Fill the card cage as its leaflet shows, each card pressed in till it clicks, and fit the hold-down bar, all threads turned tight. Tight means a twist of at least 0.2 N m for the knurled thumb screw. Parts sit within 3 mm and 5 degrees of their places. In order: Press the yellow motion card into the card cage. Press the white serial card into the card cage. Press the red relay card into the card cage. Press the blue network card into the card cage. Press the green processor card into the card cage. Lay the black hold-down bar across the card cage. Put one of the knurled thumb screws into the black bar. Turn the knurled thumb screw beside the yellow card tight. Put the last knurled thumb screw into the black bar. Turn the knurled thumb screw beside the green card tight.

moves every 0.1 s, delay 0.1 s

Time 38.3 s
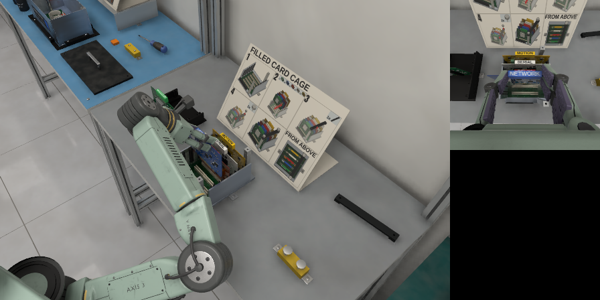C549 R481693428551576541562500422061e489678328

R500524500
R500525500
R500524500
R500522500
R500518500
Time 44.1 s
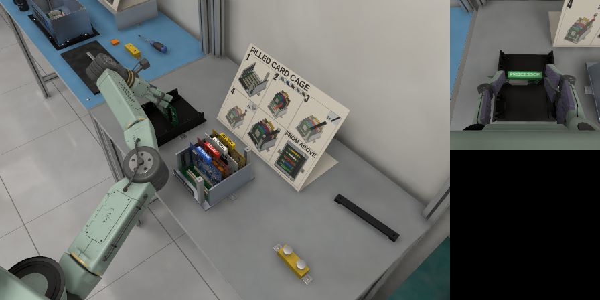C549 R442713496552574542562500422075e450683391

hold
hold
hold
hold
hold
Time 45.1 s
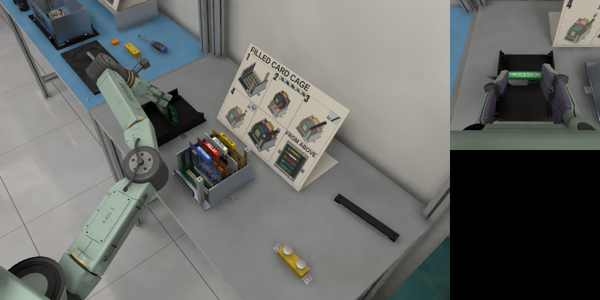C549 R442712496552575541562500422061e450683391

R504452494
R509450488
R515451481
R520459473
R522466467
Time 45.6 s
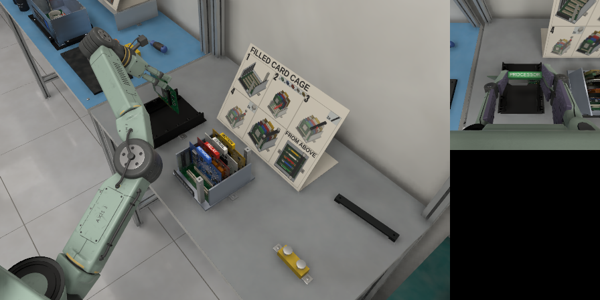C549 R445688491552575542562500422061e448671387

R522477460
R522486455499500501500e533495468
R522493451
R521498450
R521500448499501501500
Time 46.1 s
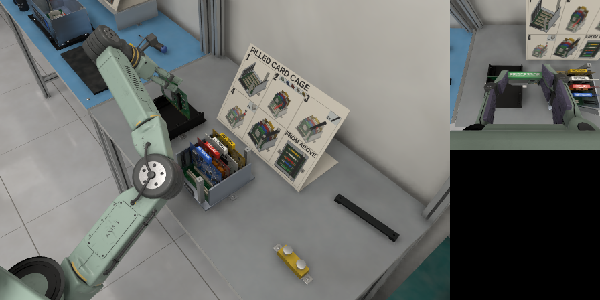C549 R457677470551575542563501422061e464666370

R520501448
R520501449
R520500450
R520500450498501501500
R520503451e519512459
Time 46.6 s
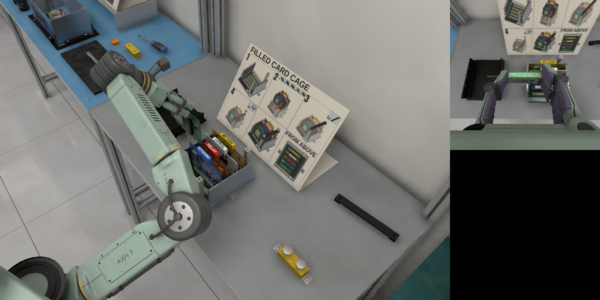C549 R467676443551575542562501422061e479667347

R517516458e518517462
R514528467e513510459
R508530481e507505471
R502524493e504506487
R500515499
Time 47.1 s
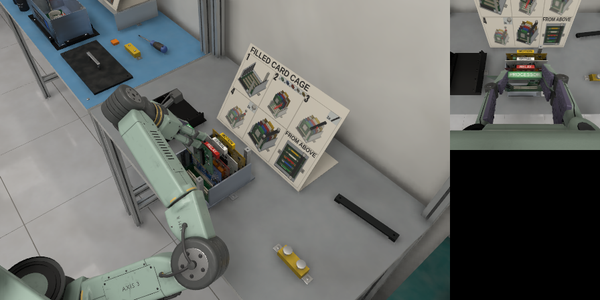C549 R475685424551576541562500421061e487673327

hold
hold
hold
hold
R500507500
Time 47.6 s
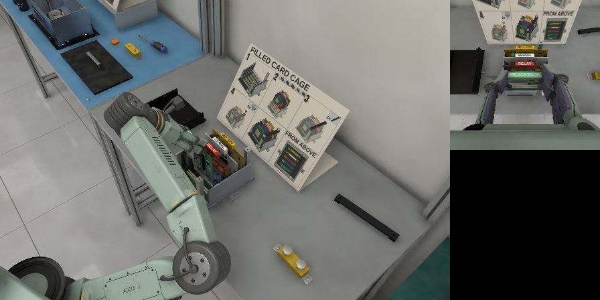C549 R475689423551576540562500421061e488674326

R500515500
R500521500
R500523500
R500524500
R500524499
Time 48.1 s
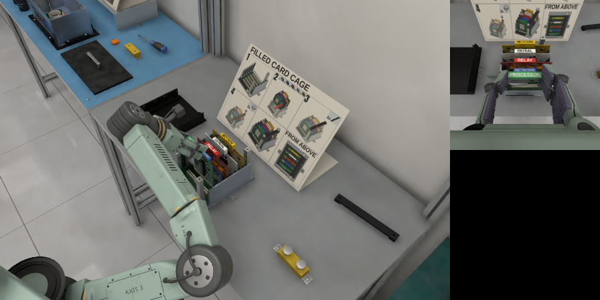C549 R475697424551576540562500421061e489678326

R500524500
R499522500
R500517500
R500513500
R500510500
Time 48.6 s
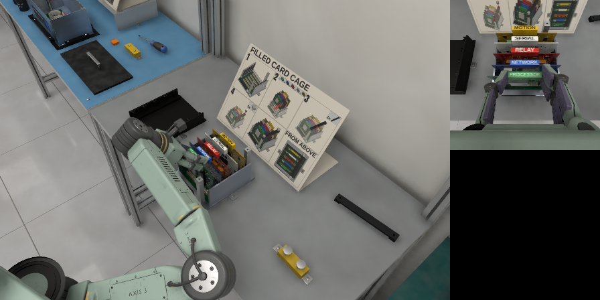C549 R475708424551576540562500421061e491683324

R500510500
R500512500
R501514500499500501500
R501514501
hold
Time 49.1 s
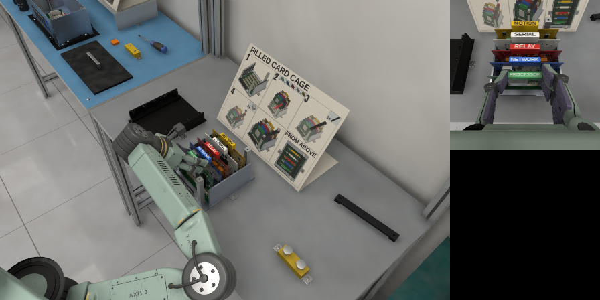C549 R475712423552575541562500422061e491684324

hold
R501505500
R501500500499500502513
hold
R500499500
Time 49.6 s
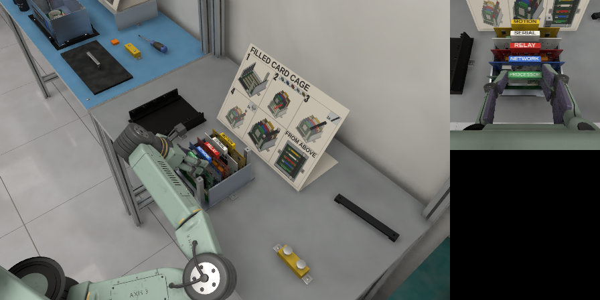C549 R475712424551576541562500422064e491684324

hold
hold
hold
R500490500
R500479500
R500466500
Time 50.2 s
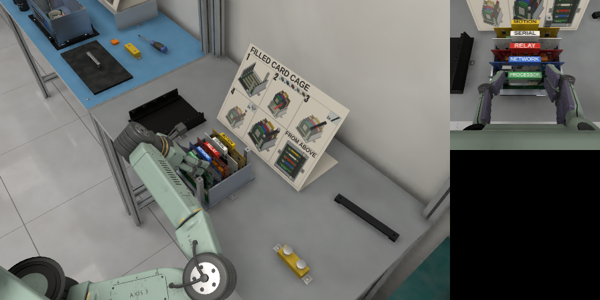C549 R475711423550576540562501422075e491684324

R500460500
R500455500
R500455500e492480507
R500456500e492481507
R501462500e492483506
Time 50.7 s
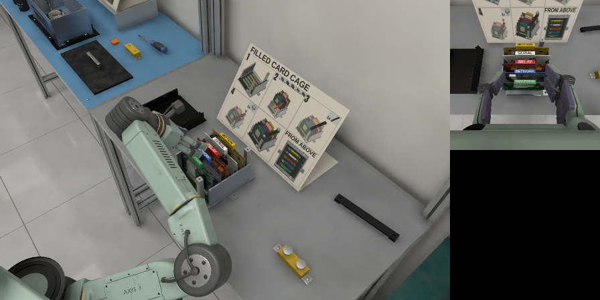C549 R475690423550576540562501422075e488674326

R500478500
R500492501
hold
hold
hold
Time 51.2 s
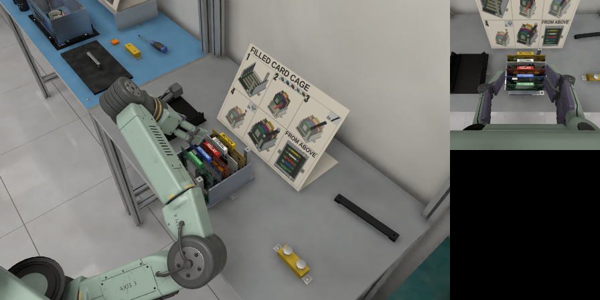C549 R475679424550576540562501422075e486669328

B503496500
B508489500
B514480500
B520472500
B524466500
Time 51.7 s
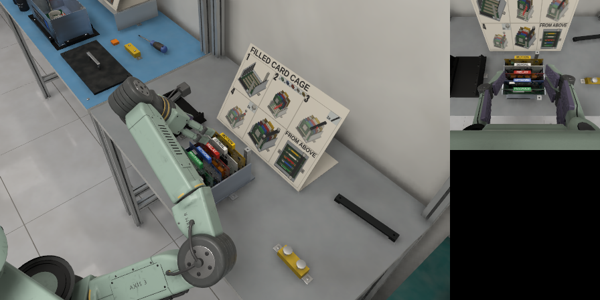C549 R482679424551576540562501422075e491669328

B527462501
B527462501
B526463500
B525465500
B522470500
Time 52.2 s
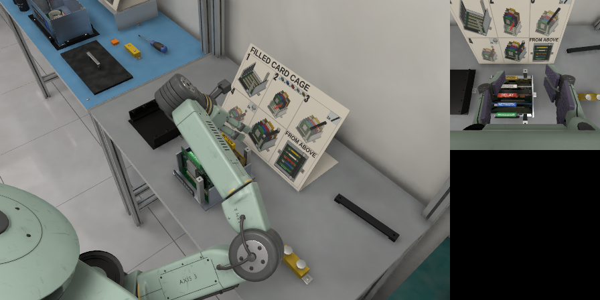C549 R503679427550576541562501422075e514669331

B517476500
B512483500
B506492500
hold
hold
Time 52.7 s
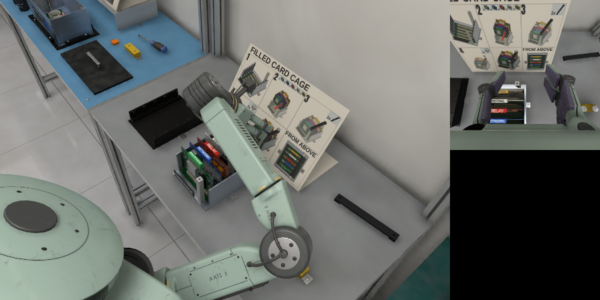C549 R518679429550576541562501422075e528669333

hold
hold
hold
hold
R512503495500505501478
R525506490500511503500
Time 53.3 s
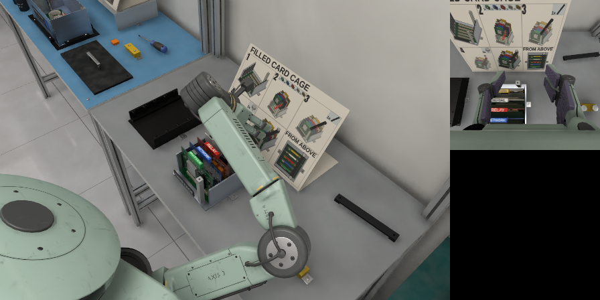C549 R517679429550576541562501422075e528669333

R537508486500515504500
R543509484500517504500
R546511482500519504500
R545512482500519504500
R543512483500518504500
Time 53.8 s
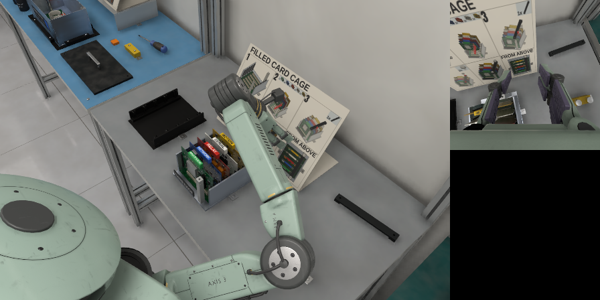C549 R536683421554580526539504408053e529671327

R543513483500518504500
R540514484500518504500
R538515485500519505500
R537515486500519504500e498496498
R536515486500518504500e498495500
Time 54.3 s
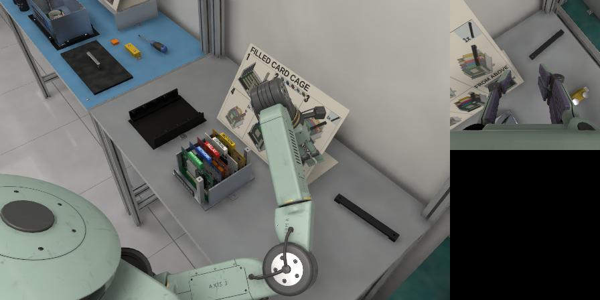C549 R558691413553585508505506400053e530674325

R534515486500518504500
R533517487500518504500
R532518488500518504500
R531519487500518504500
R532521487500518504500
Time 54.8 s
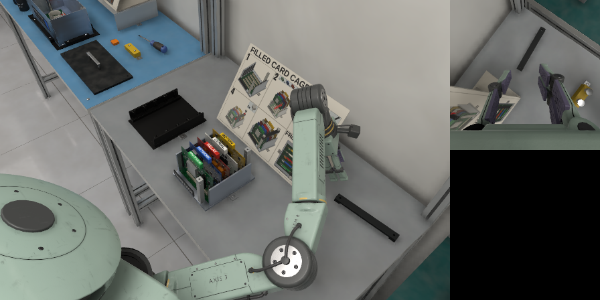C549 R576699406545589491472505404053e530675328

R534522487500518504500
R534523487500518503500
R533525487500518503500
R528529489500515503500
R522531492500512502500
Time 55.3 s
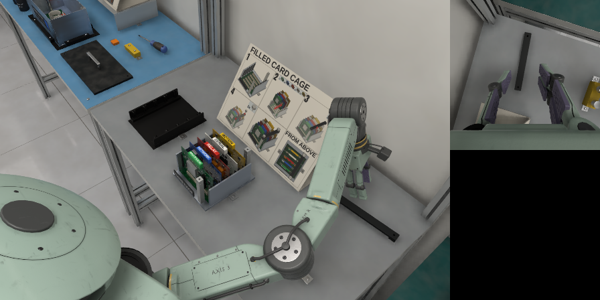C549 R594711398532592478441501419053e531680337

R513528495501507501500
R506522498
R502513499
R501506500
hold
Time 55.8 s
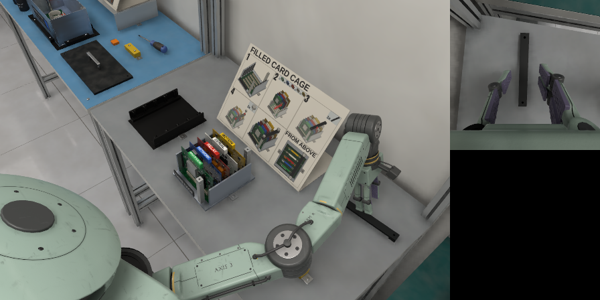C549 R600724396527593475432500426053e533687339

R500501500
hold
hold
hold
R502510500499501500486
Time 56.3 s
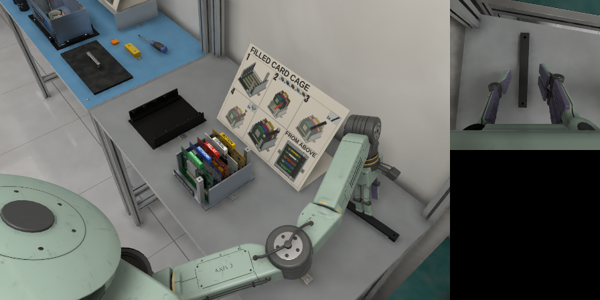C549 R600725396528593475432500426053e533687339

R505519499
R506525498500502500500
R505523497
R503520498500501500500
R502516500
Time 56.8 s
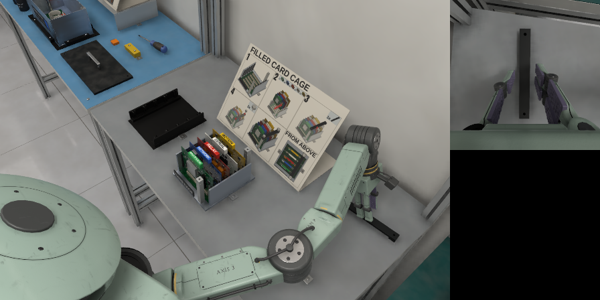C549 R603735395527593474431500428039e534691339

R500513500
R500511499
R500507500
hold
R500500500
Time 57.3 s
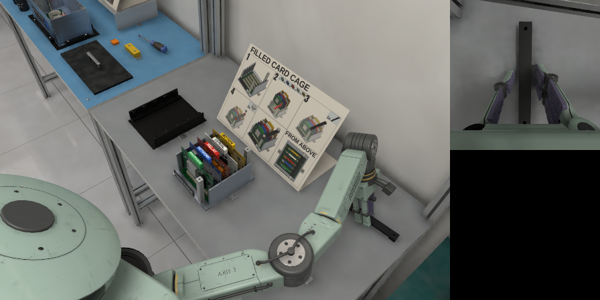C549 R603740395527593474431500428039e534695338

R500499500500500500473
hold
R500500500
hold
hold
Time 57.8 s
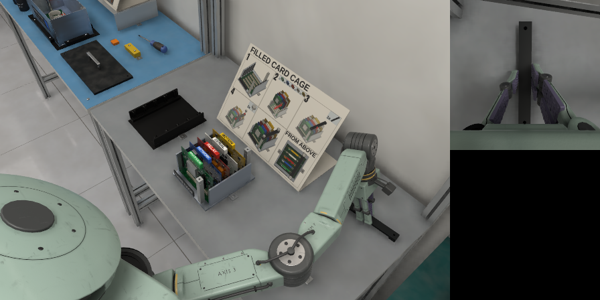C549 R603740395527593474431500428024e534695338

hold
hold
hold
hold
hold
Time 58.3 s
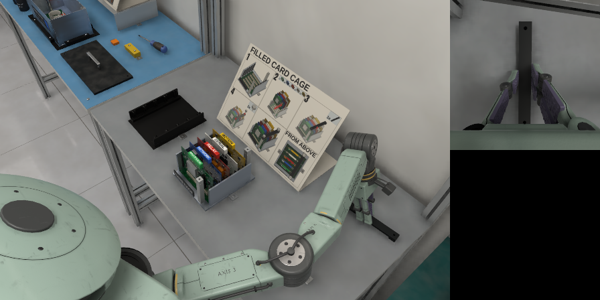C549 R603740395527593474431500428024e534695338

R500487500
R499471500
R493455502
R487449504
R480448505
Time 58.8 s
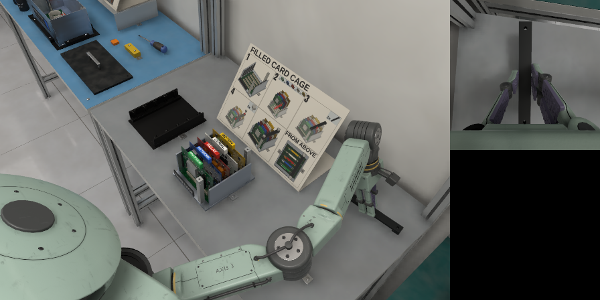C549 R601727395527593474431500428023e533689339

R474451506e491470501
R468457508e491473498
R464465509500498500500
R463476509500491500500
R463484509500485501500
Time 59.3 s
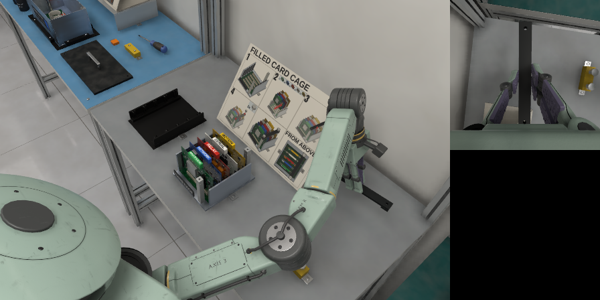C549 R585704399529592475433501426023e529675338

R461490510500482501500
R458493511499481501500
R456497512499480501500
R458499511500480501500
R457500512500480501500
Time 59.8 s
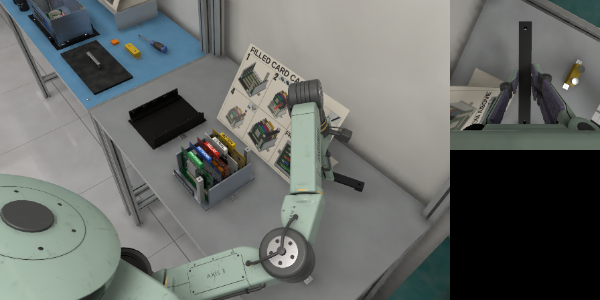C549 R564700405536592485461500408023e529672330

R457500511500480501500
R457501511500480501500
R457501511500480501500
R458500511500481501500
R458500512500480501500e496491499
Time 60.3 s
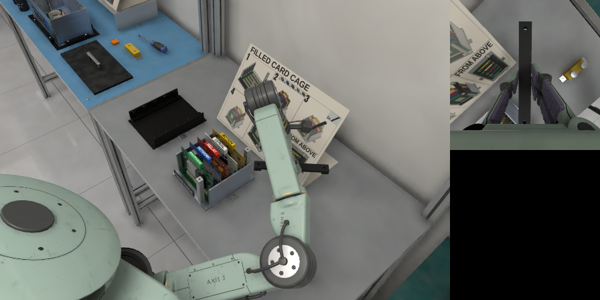C549 R542700411539592498496500400023e529671326

R457500512500480501500e495489500
R457499511499480501500
R456499512500480501500
R457499512500480501500
R457500511500480501500
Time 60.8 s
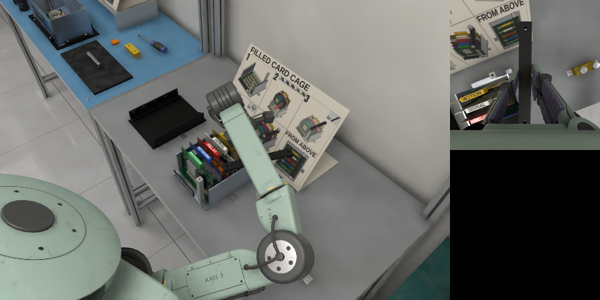C549 R519700417536592512532499405023e527668328

R458500511500480501500
R460503510500481500500
R466507509500483500500
R477512506500489501500
R488515503500495501500
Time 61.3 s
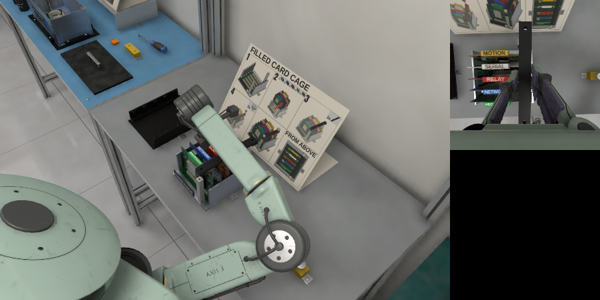C549 R499702422530592523562499421023e527669334

R496513501
R499507500e502506503
hold
hold
hold
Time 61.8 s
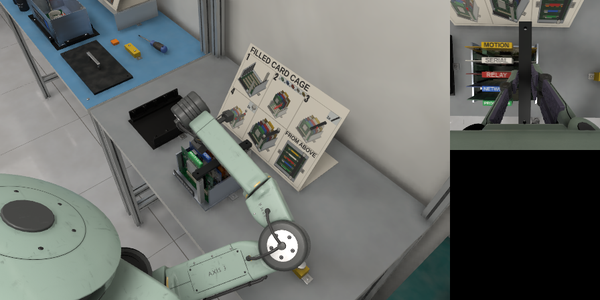C549 R497706422529593523563499422023e528672336

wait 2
R501502500
R502505500
R502506500500501500500
R502506500
R501506500
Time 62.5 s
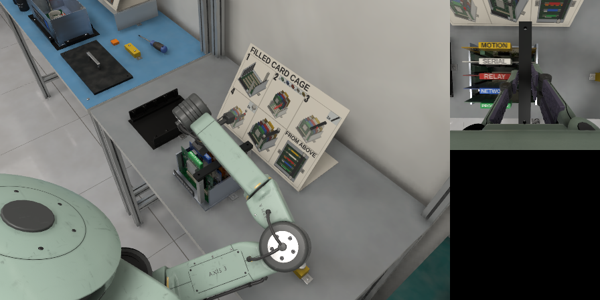C549 R497708422530593523563500422023e529672335

R501506500
R500506500
R500506500
hold
hold
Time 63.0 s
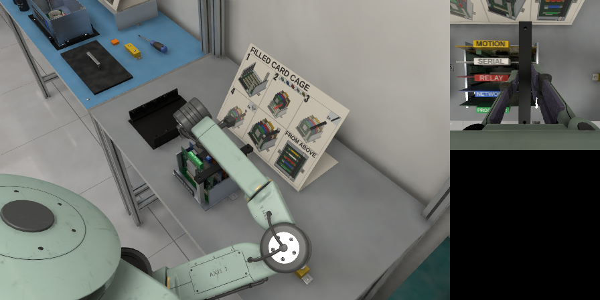C549 R498711422530593523562500422023e529674335

R500500500
R500500500500500500510
R500499500500500500507
hold
hold
hold
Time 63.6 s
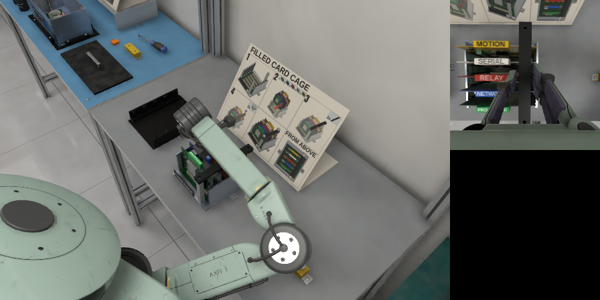C549 R498711422530593523562500422031e529674335

hold
R501488499
R503476496499498500510
R510474486497490500500
R518480476495481500500
R524489469493475501500e508513461
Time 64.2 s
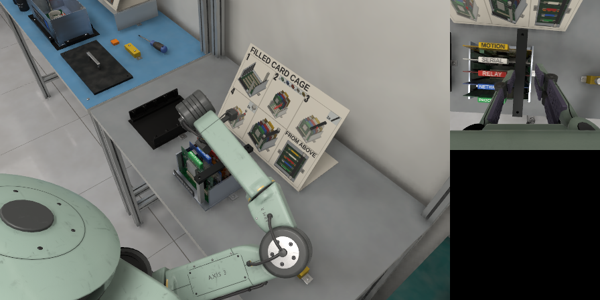C549 R500702418527593523570497428041e529672333

R525498467492471501500e504509456
R527505465492469501500e500507451
R527510464491469501500e497505453
R528514462491468501500e496508455
R529517461491469501500e494509456
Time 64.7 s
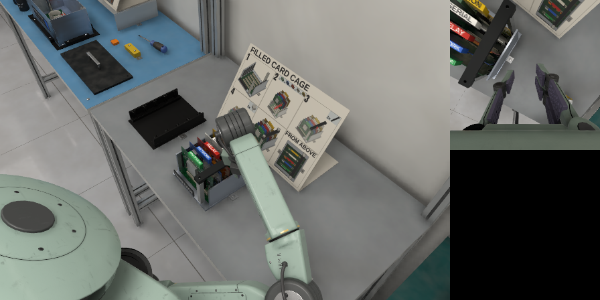C549 R514703400513597521596492475041e530677309

R530521460492471501500e490506457
R530522460492472500500e490508462
R529523461492471500500e491509469
R528524462492470500500e490506472
R527524463492470501500e487497475
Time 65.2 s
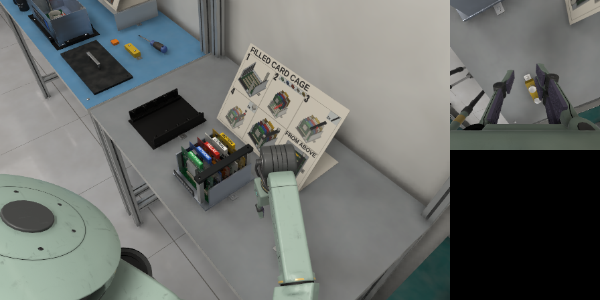C549 R528714381504599512597493524041e526682288

R527523464492470500500e490501480
R521517472493476500500e492498487
R513511482495485500500e493493492
R507505490497492500500e495492496
R503503495499496500500
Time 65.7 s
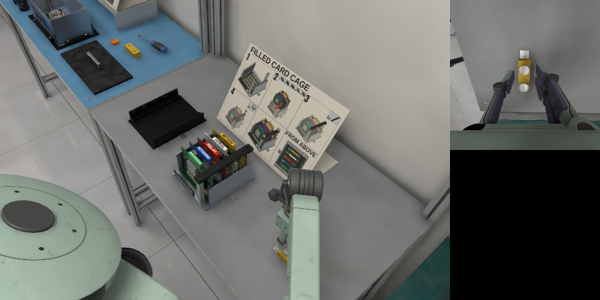C549 R540724365500600500576500565041e521681279

R501501499
hold
hold
hold
hold
R500509500500500500493
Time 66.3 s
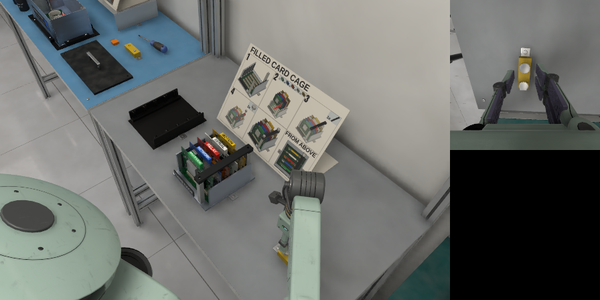C549 R541724364500600500575500567041e521681278

R500517500
R500519500
R500516500
R500515500
R500513500
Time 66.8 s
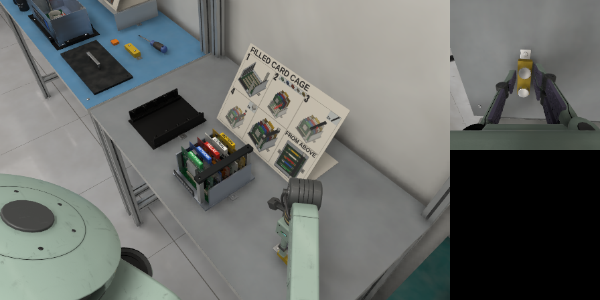C549 R541732364500600500575500567034e521684277

R500507499
hold
R500500500
R500500501500500500467
hold
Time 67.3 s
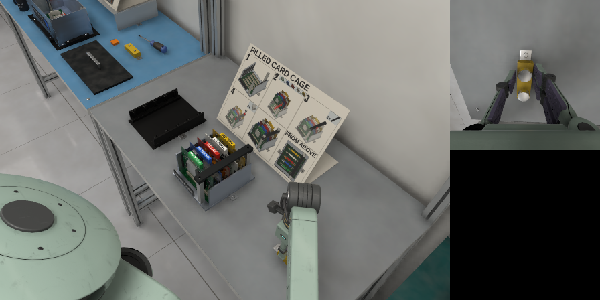C549 R541735364500600500575500567034e521686277

hold
hold
hold
hold
hold
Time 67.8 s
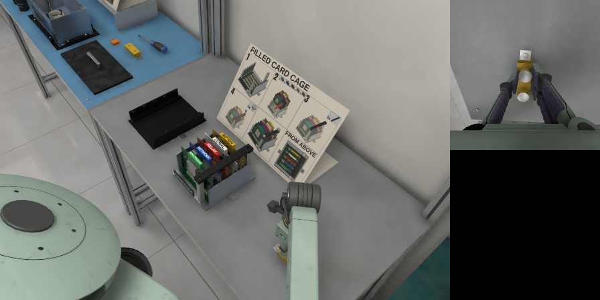C549 R541735364500600500575500567023e522686277

hold
hold
hold
R500487500
R500472501500497499500
R497458507500485499500
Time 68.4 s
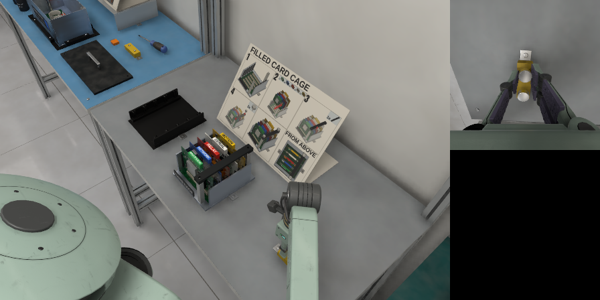C549 R541733364500600500575500567023e521685277

R495452515500472500500
R493450520499464500500
R492451524499460500500e505476530
R490459529499460500500e503473532
R488466536500459500500e506480539
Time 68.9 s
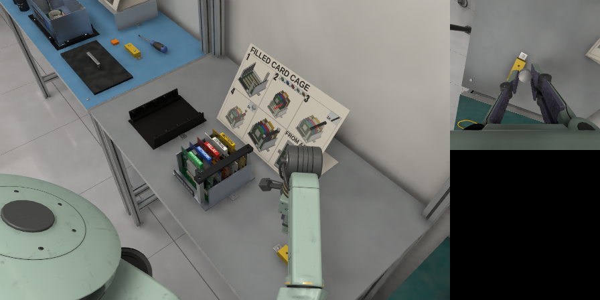C549 R538709372500600500535500594023e523676287

R485478544500461500500
R483487550500461500500
R482494553500462500500
R483498553500463500500
R483499553501464500500
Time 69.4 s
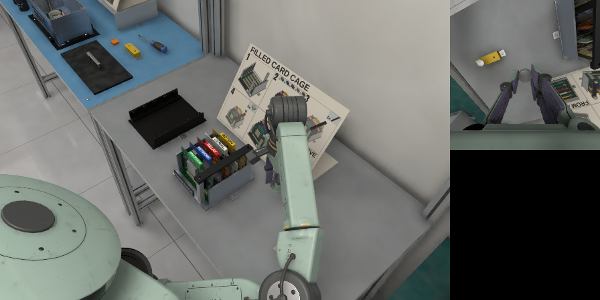C549 R530698396500600499463501593023e528671313

R482500554501463500500
R482500553501463500500
R482500553501463500500
R483501551501464499500
R484503549501465499500
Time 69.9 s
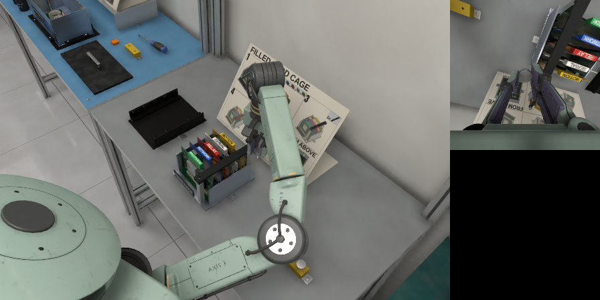C549 R521697423499600499413500550023e528673342

R490510533501477499500
R496515516501490500500
R500512505
R500506502
hold
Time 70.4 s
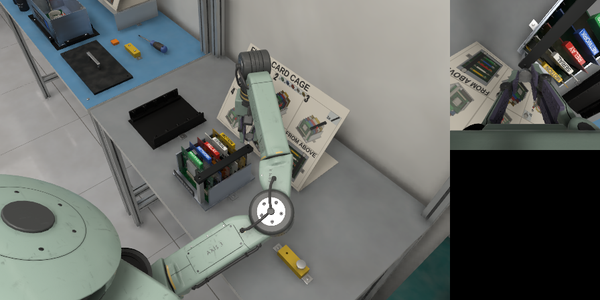C549 R516702438500600500401500517023e524676356

R500501500
hold
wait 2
R500500499
R499501496
R499501494
